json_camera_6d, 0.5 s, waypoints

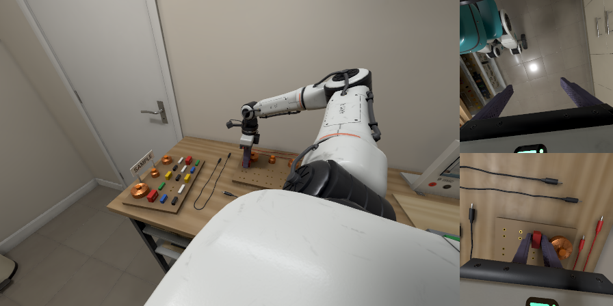R 81 49 738, 0 82 58, 30 -55 78, 29. L -324 346 -123, 0 82 57, -43 51 -74, 128. Base. Head -64 35. Camera 1357, 0 -82 -57
{"right": {"position": [0.081, 0.049, 0.738], "rotation": [-0.955, -0.173, 0.241, 0.297, -0.549, 0.781], "gripper": 0.029}, "left": {"position": [-0.324, 0.346, -0.123], "rotation": [0.900, 0.248, -0.357, -0.435, 0.514, -0.739], "gripper": 0.128}, "base": [0.000, 0.000, 0.000], "head": [-1.121, 0.607]}

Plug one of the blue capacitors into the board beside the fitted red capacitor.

{"right": {"position": [0.085, 0.012, 0.711], "rotation": [-0.984, -0.103, 0.144, 0.177, -0.559, 0.810], "gripper": 0.029}, "left": {"position": [-0.324, 0.346, -0.123], "rotation": [0.900, 0.248, -0.357, -0.435, 0.514, -0.739], "gripper": 0.128}, "base": [0.000, 0.000, 0.000], "head": [-1.119, 0.607]}
